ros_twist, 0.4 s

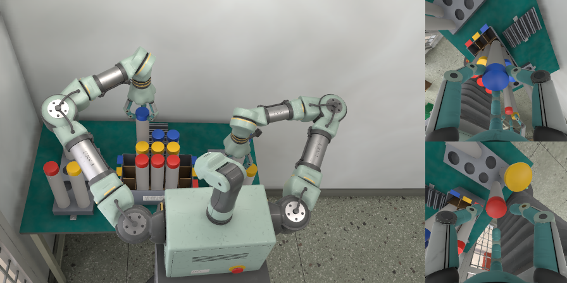R 329 -118 1080, 0 0 -100, -100 2 0, 57, tips 0 -36 147, 31 18 146, -31 18 146. L 492 189 1165, 0 0 -100, 98 -18 0, 41, tips 0 27 146, 25 -15 146, -25 -15 146. Base. Camera -426 190 2264, 57 -17 -80, -12 -99 12

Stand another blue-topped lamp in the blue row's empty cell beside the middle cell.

right_twist: {linear: {x: 0.000, y: 0.000, z: 0.000}, angular: {x: 0.00, y: 0.00, z: 0.00}}
right_gripper: {position: 0.057}
right_thumb: {thumb_x: 0.000, thumb_y: 0.000, thumb_z: 0.000}
right_index: {index_x: 0.000, index_y: 0.000, index_z: 0.000}
right_middle: {middle_x: 0.000, middle_y: 0.000, middle_z: 0.000}
left_twist: {linear: {x: 0.001, y: 0.001, z: -0.109}, angular: {x: 0.00, y: 0.00, z: 0.00}}
left_gripper: {position: 0.027}
left_thumb: {thumb_x: 0.000, thumb_y: 0.000, thumb_z: 0.000}
left_index: {index_x: 0.000, index_y: 0.000, index_z: 0.000}
left_middle: {middle_x: 0.000, middle_y: 0.000, middle_z: 0.000}
cmd_vel: {linear: {x: 0.000, y: 0.000}, angular: {z: 0.000}}
